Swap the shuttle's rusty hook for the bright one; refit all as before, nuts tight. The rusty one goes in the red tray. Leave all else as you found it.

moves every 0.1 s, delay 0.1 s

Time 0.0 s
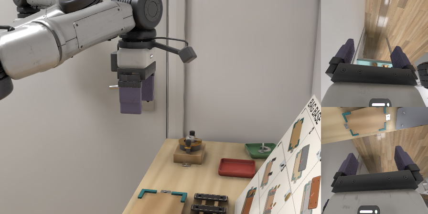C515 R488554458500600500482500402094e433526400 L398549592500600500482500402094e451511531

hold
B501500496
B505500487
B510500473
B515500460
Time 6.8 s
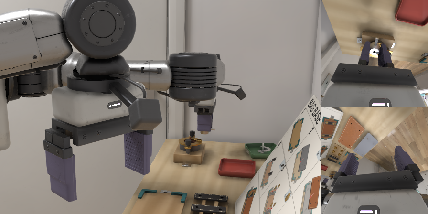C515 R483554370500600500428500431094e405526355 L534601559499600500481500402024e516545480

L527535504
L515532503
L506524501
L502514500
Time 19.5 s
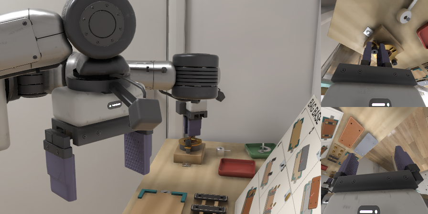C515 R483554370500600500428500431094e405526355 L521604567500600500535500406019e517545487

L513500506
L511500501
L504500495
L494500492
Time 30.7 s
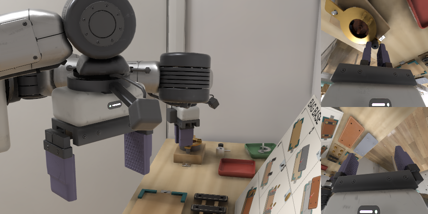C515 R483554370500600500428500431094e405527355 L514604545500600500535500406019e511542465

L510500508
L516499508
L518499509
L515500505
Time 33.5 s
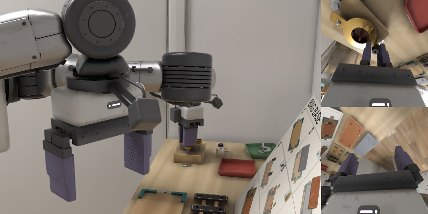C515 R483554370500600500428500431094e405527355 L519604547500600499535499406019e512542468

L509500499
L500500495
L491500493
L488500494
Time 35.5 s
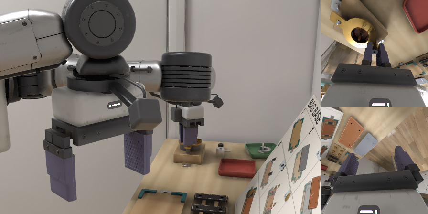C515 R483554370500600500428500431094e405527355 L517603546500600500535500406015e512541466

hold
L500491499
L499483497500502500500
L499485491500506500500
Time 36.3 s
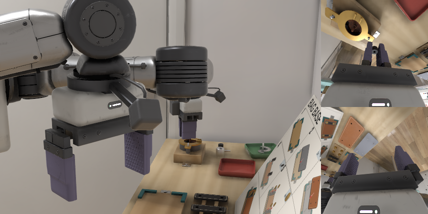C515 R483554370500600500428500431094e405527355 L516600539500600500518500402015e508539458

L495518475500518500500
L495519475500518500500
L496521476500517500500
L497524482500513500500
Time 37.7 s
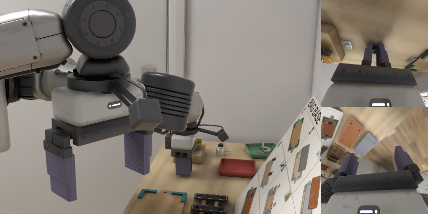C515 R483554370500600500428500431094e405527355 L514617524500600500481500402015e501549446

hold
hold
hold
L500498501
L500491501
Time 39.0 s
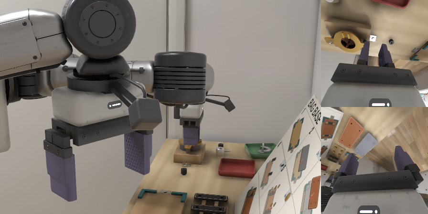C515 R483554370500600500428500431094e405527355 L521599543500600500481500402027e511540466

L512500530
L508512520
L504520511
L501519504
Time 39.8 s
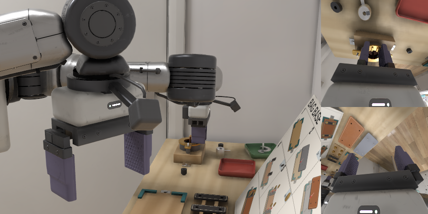C515 R483554370500600500428500431094e405527355 L526606555500600500481500402027e515544476

L500500500
L500500500500500500473
hold
hold
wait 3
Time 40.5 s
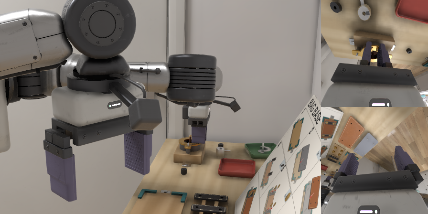C515 R483554370500600500428500431094e405527355 L526606555500600500481500402016e515544476

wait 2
L500499500
L500494500
L500487500
L501478500
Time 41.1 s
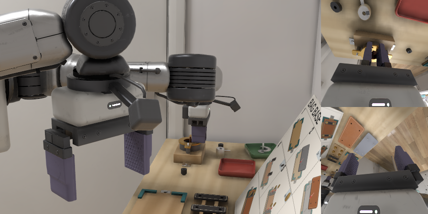C515 R483554370500600500428500431094e405527355 L526604555500600500481500402016e515543475

L501472498
L502473491
L503480482
L506495470
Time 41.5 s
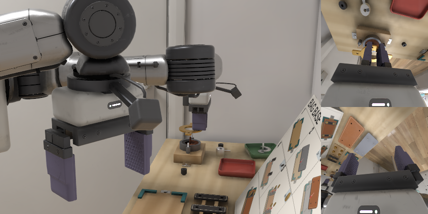C515 R483554370500600500428500431094e405527355 L526594553500600500481500402016e513537471

L508508460
L508516455
L508518454
L509519453
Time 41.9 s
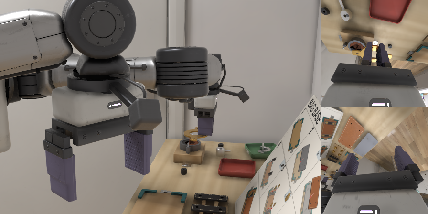C515 R483554370500600500428500431094e405527355 L530597536500600500481500402016e507540456

L510519453
L509522456
L507526462
L504529474
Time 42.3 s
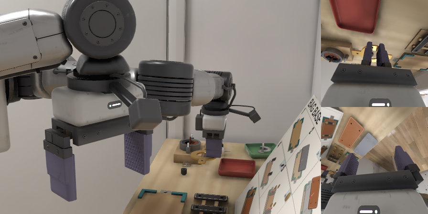C515 R483554370500600500428500431094e405527355 L534606517500600500481500402016e498545443

L502528486
L502521495
L501513499
hold
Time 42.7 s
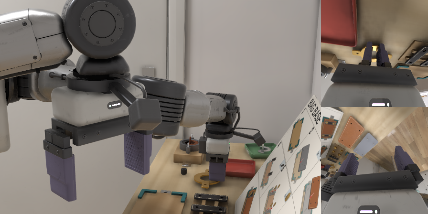C515 R483554370500600500428500431094e405527355 L535617511500600500481500402016e497551442

L500501500
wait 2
L500501500500500500510
L500501500500500500508
hold
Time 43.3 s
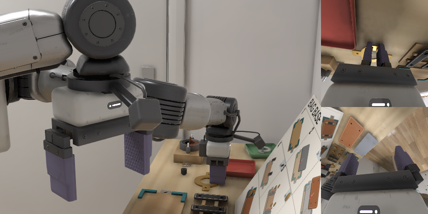C515 R483554370500600500428500431094e405527355 L535618511500600500481500402016e497551442

hold
hold
hold
L500495500
L500486501
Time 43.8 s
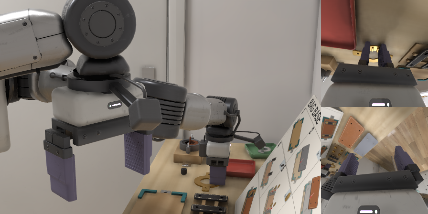C515 R483554370500600500428500431094e405527355 L535617511500600500481500402024e497550442

L498476506
L495469515
L491470527
L488478539
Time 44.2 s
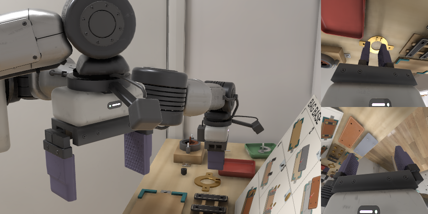C515 R483554370500600500428500431094e405527355 L532606517500600500481500402024e499544444

L485484547
L484487549
L485488548
L484488548
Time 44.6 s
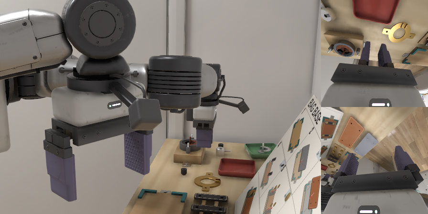C515 R483554370500600500428500431094e405527355 L526599537500600500481500402024e508541458

L485491546
L487498541
L490508531
L494519518
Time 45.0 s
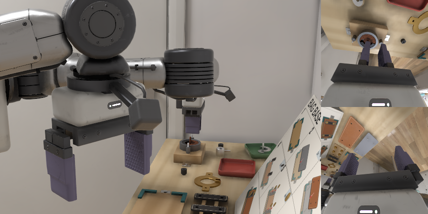C515 R483554370500600500428500431094e405527355 L520598554500600500481500402024e514541474

L497523508
L499519503
L500511500
L500504500
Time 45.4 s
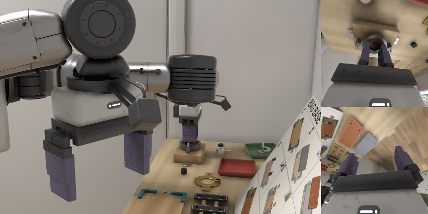C515 R483554370500600500428500431094e405527355 L519606557500600500481500402024e515545476

hold
hold
L500500500500500500476
hold
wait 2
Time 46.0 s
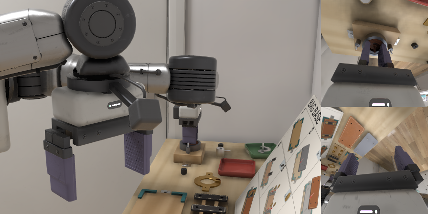C515 R483554370500600500428500431094e405527355 L519606557500600500481500402019e515545476

hold
hold
hold
hold
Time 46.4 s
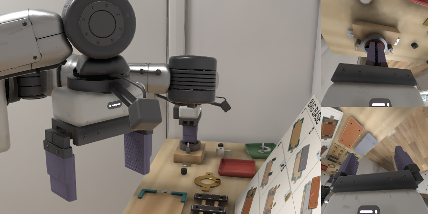C515 R483554370500600500428500431094e405527355 L519606557500600500481500402004e515545476

L500497500
L500491500
L501481499
L502470499
L508469493
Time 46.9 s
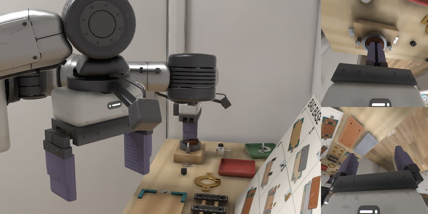C515 R483554370500600500428500431094e405527355 L519601556500600500481500402004e515541475

L517476485
L527489476
L535501469
L540509465
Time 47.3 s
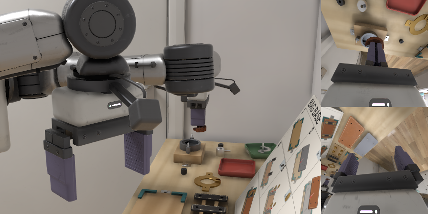C515 R483554370500600500428500431094e405527355 L528593549500600500481500402004e512539468

L541512463
L538518467
L531526473
L520529482
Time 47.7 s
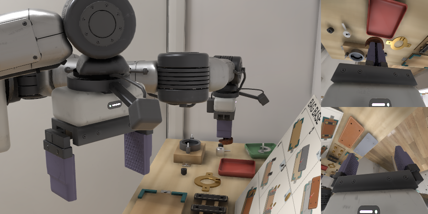C515 R483554370500600500428500431094e405527355 L545599535500600500481500402004e509544461

L509527491
L502518498
L501508501
hold
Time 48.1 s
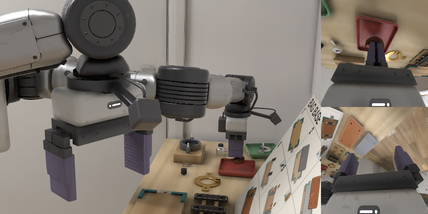C515 R483554370500600500428500431094e405527355 L548609531500600500481500402004e509548461

hold
hold
L499506500
L500512500
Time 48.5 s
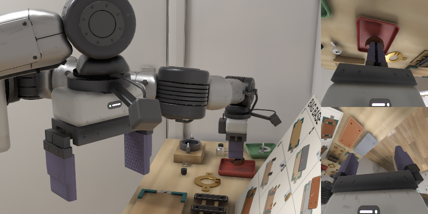C515 R483554370500600500428500431094e405527355 L549610531500600500481500402004e509548461

L500513500
L500510500
hold
hold
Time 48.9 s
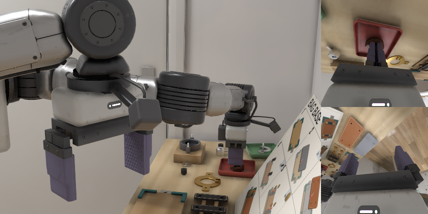C515 R483554370500600500428500431094e405527355 L549614531500600500481500402004e509551461

L500501500
hold
L500501500500500500513
hold
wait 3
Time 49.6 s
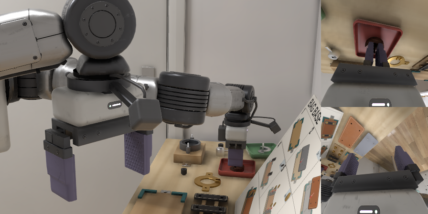C515 R483554370500600500428500431094e405527355 L549614531500600500481500402017e509551462

hold
L500498500
L500490500
L501480502
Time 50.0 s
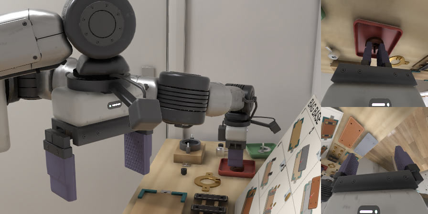C515 R483554370500600500428500431094e405527355 L549613531500600500481500402017e509550461

L507473508500498500500
L513471517500496500500
L522478529500494500500
L528487537500492500500
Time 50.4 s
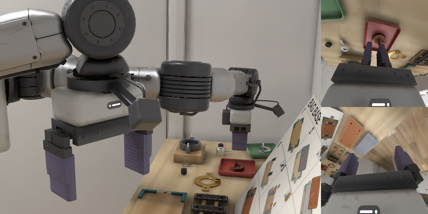C515 R483554370500600500428500431094e405527355 L554602538500600500486500401017e513545469

L532493541500491500500
L532495542500491500500
L531497541500491500500
L530500539500492499500
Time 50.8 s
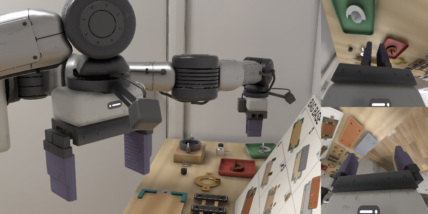C515 R483554370500600500428500431094e405527355 L567599556499600500499500400017e518545491

L523511530500494499500
L515521519500496499500
L508524508
L503519503500499499500
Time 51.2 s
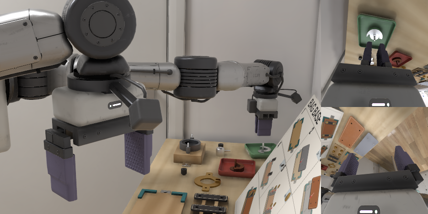C515 R483554370500600500428500431094e405527355 L574606565499600500506500400017e518550506

L501510501
hold
hold
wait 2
L501506499
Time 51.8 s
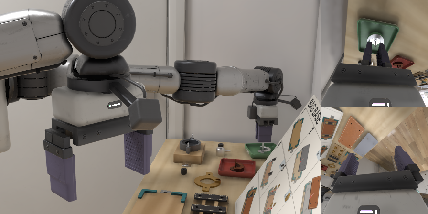C515 R483554370500600500428500431094e405527355 L574608565500600500506500400017e518551506

L501512498500499500500
L501514498
L500511499
L500507500
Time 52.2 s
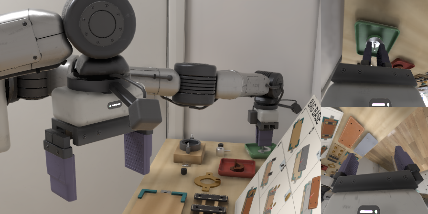C515 R483554370500600500428500431094e405527355 L575613564500600500507500400017e518554507

hold
hold
hold
L500499500500500500483
hold
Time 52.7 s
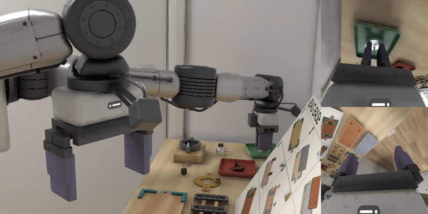C515 R483554370500600500428500431094e405527355 L575614565500600500507500400017e518555507

L500500500
hold
hold
hold
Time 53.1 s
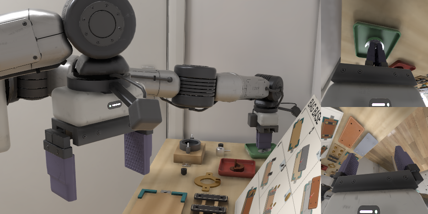C515 R483554370500600500428500431094e405527355 L575614564500600500507500400004e518555507

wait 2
L500495500
L500486500
L495475499500501500500
L486467498500502500500
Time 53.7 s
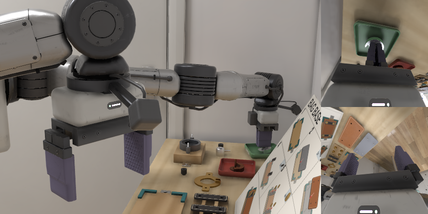C515 R483554370500600500428500431094e405527355 L574610564500600500507500400004e518551505

L472468496500504500500
L458478494500506501500
L448486493500507501500e497489463
L444490492500507501500e495492464
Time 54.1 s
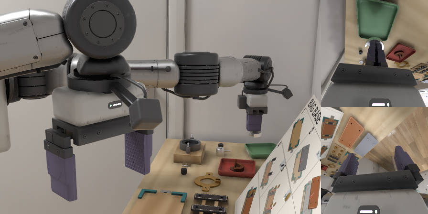C515 R483554370500600500428500431094e405527355 L561599562501600500500500400004e518544491

L444490492500507501500e494493467
L444490492500508501500
L445491493500508501500
L446495493500507501500
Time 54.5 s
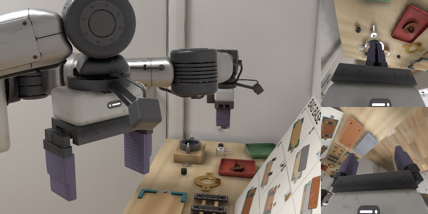C515 R483554370500600500428500431094e405527355 L537594559501600500489500401004e516540479

L455503494500506501500
L468515496500505501500
L481521498
L492518499
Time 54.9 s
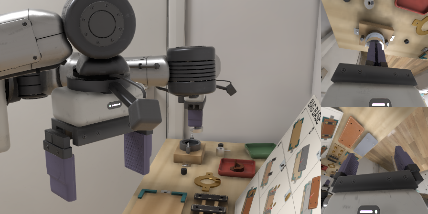C515 R483554370500600500428500431094e405527355 L521597557500600500482500402004e515541476

L498512499
L500509500
L501506500
hold
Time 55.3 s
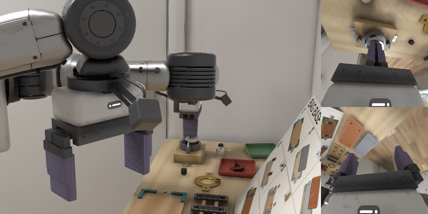C515 R483554370500600500428500431094e405527355 L519602556500600500482500402004e515543476

L500500500
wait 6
L500501501
L500502501
L500503500
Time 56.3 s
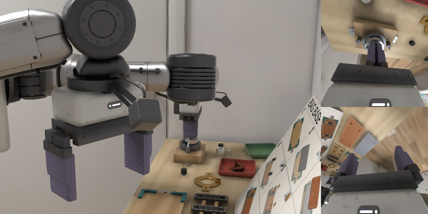C515 R483554370500600500428500431094e405527355 L519603556500600500482500402004e515544476

L500504500
L500504500
L500504500
L500504500
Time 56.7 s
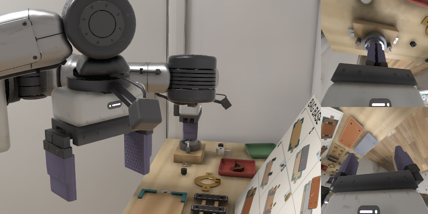C515 R483554370500600500428500431094e405527355 L519605556500600500482500402004e515544476

L500505500
L500505501
hold
L500501500
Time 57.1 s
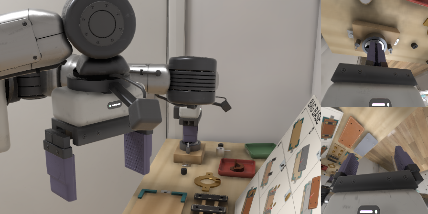C515 R483554370500600500428500431094e405527355 L519606557500600500482500402004e515545476

hold
hold
L500502500500500500522
hold
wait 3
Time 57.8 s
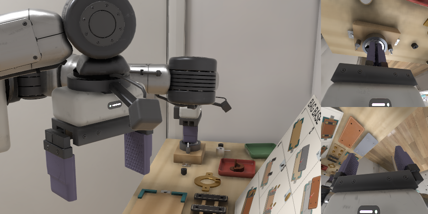C515 R483554370500600500428500431094e405527355 L519607557500600500482500402013e515546476

hold
hold
hold
L500494499
